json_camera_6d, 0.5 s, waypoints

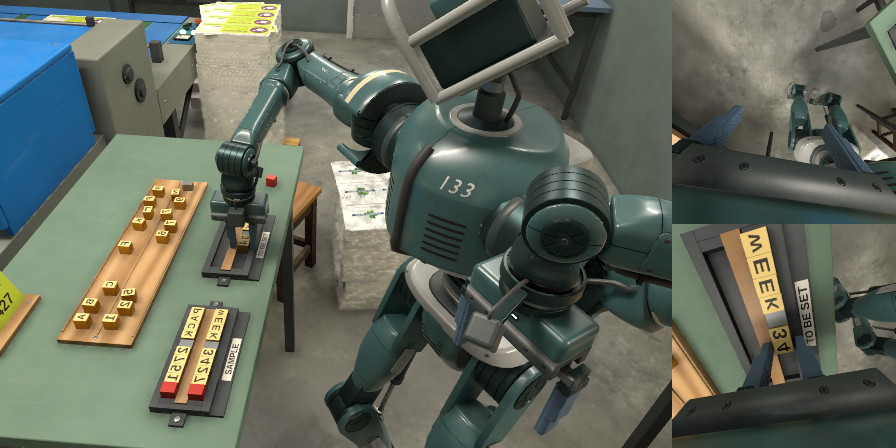R -200 40 1113, -5 78 62, 100 7 -2, 32. L 173 156 535, -4 78 62, -50 -55 67, 110. Base. Camera 1639, 4 -79 -62
{"right": {"position": [-0.200, 0.040, 1.113], "rotation": [0.060, -0.618, 0.783, 0.997, 0.073, -0.019], "gripper": 0.032}, "left": {"position": [0.173, 0.156, 0.535], "rotation": [-0.866, 0.283, -0.413, -0.499, -0.551, 0.669], "gripper": 0.110}, "base": [0.000, 0.000, 0.000]}

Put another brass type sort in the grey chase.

{"right": {"position": [-0.237, 0.037, 1.062], "rotation": [0.060, -0.618, 0.784, 0.997, 0.073, -0.019], "gripper": 0.044}, "left": {"position": [0.173, 0.156, 0.534], "rotation": [-0.866, 0.283, -0.413, -0.499, -0.551, 0.669], "gripper": 0.110}, "base": [0.000, 0.000, 0.000]}
